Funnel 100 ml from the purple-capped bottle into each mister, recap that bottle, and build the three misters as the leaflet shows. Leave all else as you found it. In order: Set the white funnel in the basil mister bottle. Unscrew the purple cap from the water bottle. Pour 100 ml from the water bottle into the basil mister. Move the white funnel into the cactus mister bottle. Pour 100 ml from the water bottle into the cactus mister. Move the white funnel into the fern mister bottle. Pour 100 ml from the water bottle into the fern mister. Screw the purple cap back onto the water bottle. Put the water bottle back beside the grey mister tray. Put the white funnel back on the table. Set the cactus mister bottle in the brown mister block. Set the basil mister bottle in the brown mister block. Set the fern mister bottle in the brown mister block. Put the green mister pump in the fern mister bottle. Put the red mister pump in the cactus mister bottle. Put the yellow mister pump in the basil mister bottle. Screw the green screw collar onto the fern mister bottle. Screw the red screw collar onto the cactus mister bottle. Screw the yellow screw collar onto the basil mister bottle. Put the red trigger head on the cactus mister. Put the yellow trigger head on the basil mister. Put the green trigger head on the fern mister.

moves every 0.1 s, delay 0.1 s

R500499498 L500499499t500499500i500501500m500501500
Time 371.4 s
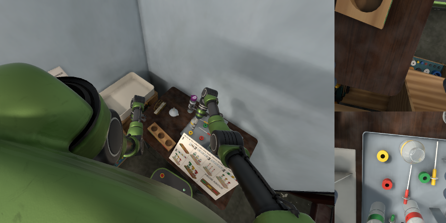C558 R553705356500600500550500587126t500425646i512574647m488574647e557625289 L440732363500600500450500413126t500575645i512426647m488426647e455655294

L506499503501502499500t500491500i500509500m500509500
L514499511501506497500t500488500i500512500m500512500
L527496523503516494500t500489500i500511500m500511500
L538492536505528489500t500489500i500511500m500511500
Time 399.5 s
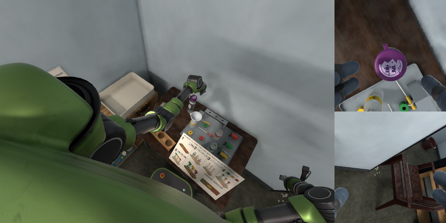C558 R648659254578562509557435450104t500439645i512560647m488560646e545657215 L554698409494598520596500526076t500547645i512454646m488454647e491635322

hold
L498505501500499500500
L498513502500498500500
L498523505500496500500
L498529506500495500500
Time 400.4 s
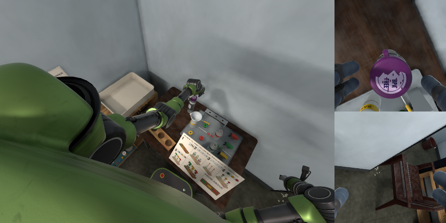C558 R648659254578562509557435450104t500439645i512560647m488560646e545657215 L554707411493598519595501531076t500547645i512454646m488454647e493632326

hold
L499500499t500495500i500504500m500504500
Li500505500
Lt500495500i500505500m500505500
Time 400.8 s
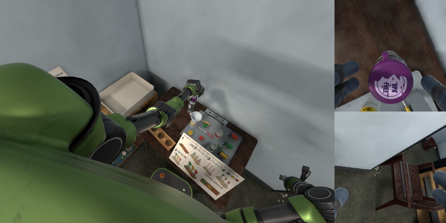C558 R648659254578562509557435450104t500439645i512560647m488560646e545657215 L554709412493598520595500531072t500545645i512456646m488456647e493631326

Lt500495500i500505500m500505500
Lt500495500i500505500m500505500
Lt500495500i500505500m500505500
Lt500495500i500505500m500505500
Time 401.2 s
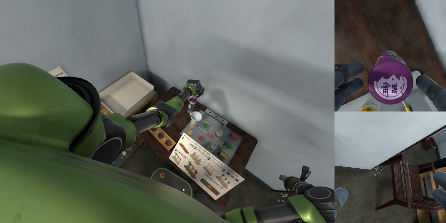C558 R648659254578562509557435450104t500439645i512560647m488560646e545657215 L554709412493598520595500531062t500540645i512461646m488460647e493631326

Lt500495500i500505500m500505500
Lt500495500i500505500m500505500
Lt500495500i500505500m500505500
Lt500500501i500505500m500506500
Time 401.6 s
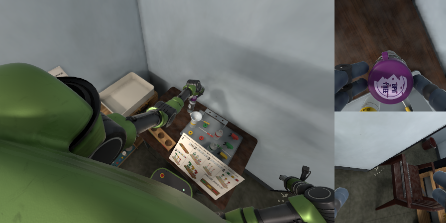C558 R648659254578562509557435450104t500439645i512560647m488560646e545657215 L554709412493598520595500531050t500534645i512467647m488466647e493631326

Lt500501500i500505500m500506500
Li500499500m500506500
Lt500492498i500503499m500504499
Lt500480495i500511497m500510497
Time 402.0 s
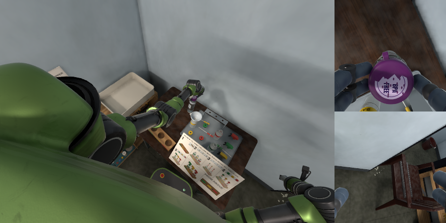C558 R648659254578562509557435450104t500439645i512560647m488560646e545657215 L554709412493598520595500531048t500535646i512470647m488471647e493631326

Lt500471491i500520495m500518494
L499497499t500472490i500521494m500522493
L499491499i500523494m500524493
L499484499t500473491
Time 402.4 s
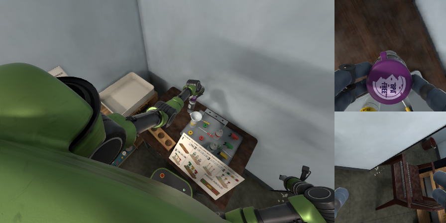C558 R648659254578562509557435450104t500439645i512560647m488560646e545657215 L554709412493598520595500531043t500530645i512470646m488470647e493631326

L500477499
L499475499
L499479499
hold
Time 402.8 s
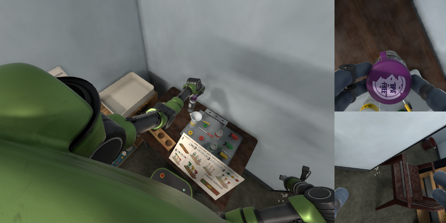C558 R648659254578562509557435450104t500439645i512560647m488560646e545657215 L554703411493598520595500531043t500530645i512470646m488470647e492633324

hold
hold
hold
hold
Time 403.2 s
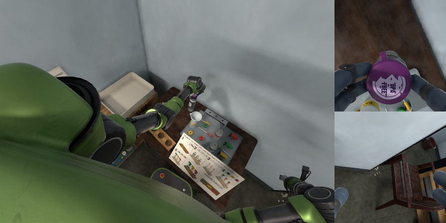C558 R648659254578562509557435450104t500439645i512560647m488560646e545657215 L553701411493598520595500531043t500530645i512470646m488470647e492633324

hold
hold
R496506507501496501500t500502500i500499500m500498500 L498492498501505500500
R493513518502491503500t500510500i500491500m500490500 L496487499501511499500
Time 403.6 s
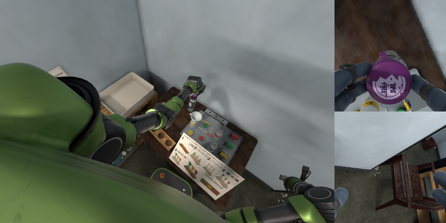C558 R648659254578562509557435450104t500439645i512560647m488560646e545657215 L553701411493598520595500531043t500530645i512470646m488470647e492633324

R491524535504480506500t500503500i500498500m500498500 L490481499502524499500
R490531549508470508500t500507501i500495501m500495501 L483479500503536499500
R490535559512461510500t500505500i500496500m500495500 L480480500505546499500
R490536563516457511500t500505500i500496500m500495500 L480483499506551498500
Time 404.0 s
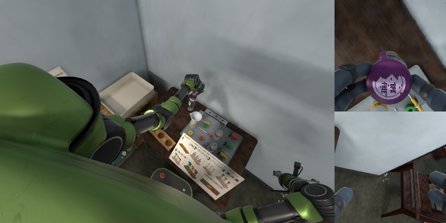C558 R645667266570566528571441461092t500446646i512555647m488554647e547657216 L551696412499597523600500505043t500530645i512470646m488470647e487635324

R489535564520455512500i500497499m500496499 L483485498506553499500
R487535563524456513500i500501500m500499500 L486486497506554499500
R483535559529459514500t500505500i500497500m500496500 L490486496506554500500
R478535554533463516500t500501500m500500501 L492487494506555501500
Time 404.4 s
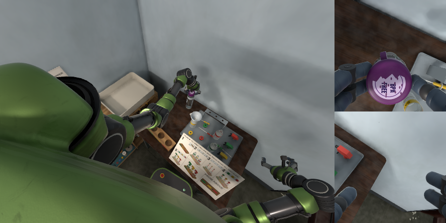C558 R642677285543565563588455486084t500449646i512552647m488549646e556658219 L546693411512596526590501457043t500530645i512470647m488470647e484635327

R469536546537469519500t500503500m500497500 L495486493507555502500
R460537538540477521500t500498500m500501500 L499485492507554502500
R450537526539487523500 L502485491507554503500
R444536516536496523500 L505484489507554504500
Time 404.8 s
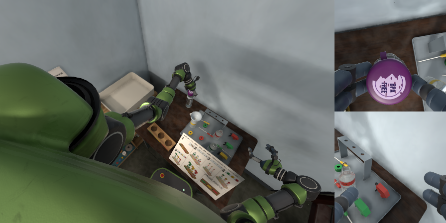C558 R630690303500535594597477508080t500451646i512549647m488548647e566656222 L545689410526594522545508411043t500530645i512470647m488470647e486626335

R447529510528503520500 L508484487507554505500
R456520509520506516500 L511483485507554506500
R471511510512505511500 L514482484507553506500
R483505510507503506500 L518482483508553507500
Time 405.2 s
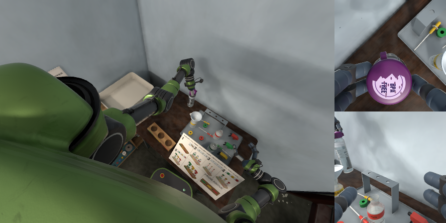C558 R615698307497505600600496503082t500450646i512549647m488548647e562657221 L548685406532594512488517402043t500530645i512470647m488470647e493616341

R493501508504502503500 L521482481508553507500
L524481479508554508500
L526481476508553508500t500474491i500523492m500524492
L528480474508553509500
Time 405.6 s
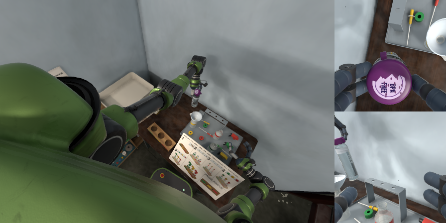C558 R612699310500500600600500500082t500450646i512549647m488548647e561657222 L554681402530595504441522422043t500530645i512470647m488470647e501609341

L531481472508553509500
L533481470507553510500
L535482468507553510500
L537483465507553510500
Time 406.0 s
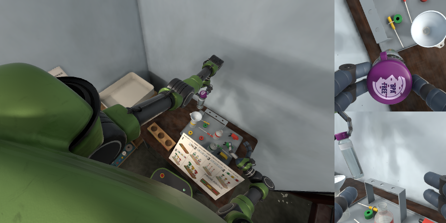C558 R612699310500500600600500500082t500450646i512549647m488548647e561657222 L565675393519598496404517476043t500530645i512471646m488470647e514603334

L539483462506553510500
R499499499 L540485459505553511500
L541486455505553511500
L542488452504553511500
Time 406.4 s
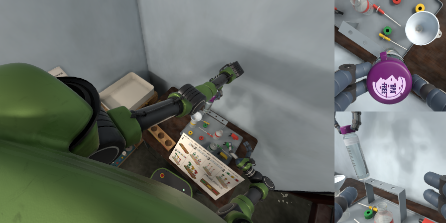C558 R612699310500500600600500500082t500450646i512549647m488548647e561657222 L577671381505600495406506534043t500530645i512471646m488470647e524604323

L543491448503553511500
L543493444501553511500
L542497439500552510500
L541501435498551510500
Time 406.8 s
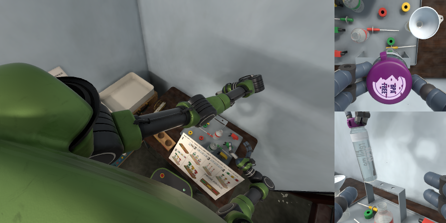C558 R612699310500500600600500500082t500450646i512549647m488548647e561657222 L589669368492600498434496575043t500530645i512471646m488470647e529605313

L538504432497549509500
L535506431496546508500
L531507430495543506500
L528507433495539504500
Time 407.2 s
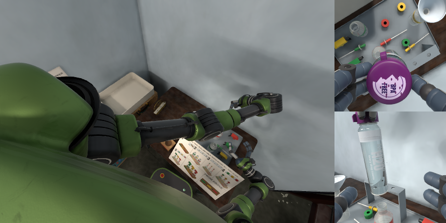C558 R612699310500500600600500500082t500450646i512549647m488548647e561657222 L602670348482598502484495598043t500530645i512471646m488470647e533609300

L523503444496531502500
L517500458497522501500
L510497475
L504497488499506500500
